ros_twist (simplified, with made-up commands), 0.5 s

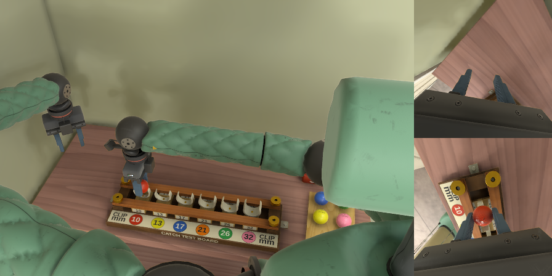R 691 374 85, 1 1 -100, 97 -25 1, 41. L 827 587 141, 0 0 -100, 33 -94 0, 50. Base. Camera -149 223 1022, 74 -4 -67, -6 -100 -1

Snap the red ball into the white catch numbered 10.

right_twist: {linear: {x: 0.001, y: 0.002, z: -0.036}, angular: {x: 0.00, y: 0.00, z: 0.00}}
right_gripper: {position: 0.032}
left_twist: {linear: {x: 0.000, y: 0.000, z: -0.001}, angular: {x: 0.00, y: 0.00, z: 0.00}}
left_gripper: {position: 0.050}
cmd_vel: {linear: {x: 0.000, y: 0.000}, angular: {z: 0.000}}
